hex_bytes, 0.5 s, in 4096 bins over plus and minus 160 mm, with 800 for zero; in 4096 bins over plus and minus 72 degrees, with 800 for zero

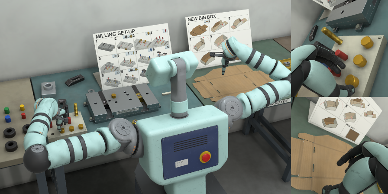R 414 934 1487, 0 100 1, 26 -1 97, 29, tips 13 11 104, 13 68 105, 5 36 62. L -322 1076 1205, 0 100 0, -15 0 -99, 33, tips 13 -17 104, 20 -62 105, 5 -62 105. Base. Camera 1135, 2 60 80, 100 -4 0

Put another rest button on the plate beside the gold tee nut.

800800800800800800A368008008008008008008008008008008038E27FE803800995800800800800800800800814800800800800
